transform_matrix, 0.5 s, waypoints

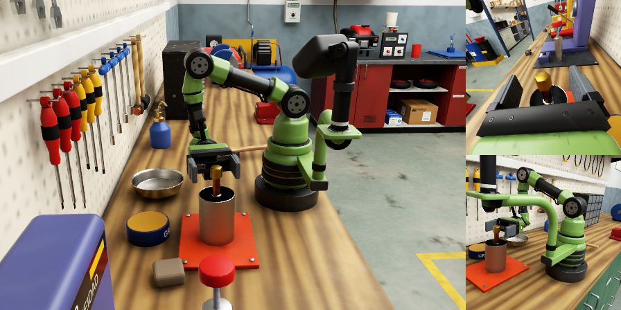R 202 202 1073, -17 98 0, 98 17 0, 83. Camera 221 1022 1439, -6 -93 -37, -100 6 1
matrix: 0.000 0.985 -0.173 0.202 -0.003 0.173 0.985 0.202 1.000 0.001 0.003 1.073; gripper: 0.083

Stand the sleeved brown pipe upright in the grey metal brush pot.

matrix: -0.002 0.985 -0.171 0.215 0.010 0.171 0.985 0.121 1.000 0.000 -0.010 1.127; gripper: 0.094
